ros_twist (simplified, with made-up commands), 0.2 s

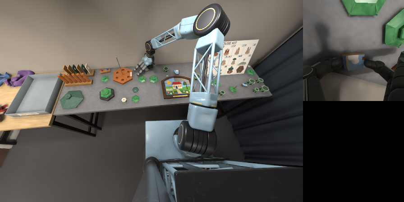R 780 231 13, 4 20 -98, -54 83 15, 51, tips 0 -38 160, 30 122 160, 0 36 163, -30 124 157. Base. Head -2 63. Camera 3 201 803, 45 -1 -89, -3 -100 0

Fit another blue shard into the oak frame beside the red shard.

twist: {linear: {x: 0.000, y: 0.000, z: 0.000}, angular: {x: 0.00, y: 0.00, z: 0.00}}
gripper: {position: 0.034}
thumb: {thumb_x: 0.000, thumb_y: 0.035, thumb_z: -0.001}
index: {index_x: 0.000, index_y: 0.000, index_z: 0.000}
middle: {middle_x: 0.000, middle_y: -0.035, middle_z: 0.001}
ring: {ring_x: 0.000, ring_y: 0.000, ring_z: 0.000}
cmd_vel: {linear: {x: 0.000, y: 0.000}, angular: {z: 0.00}}
head: {pan: 0.00, tilt: 0.00}
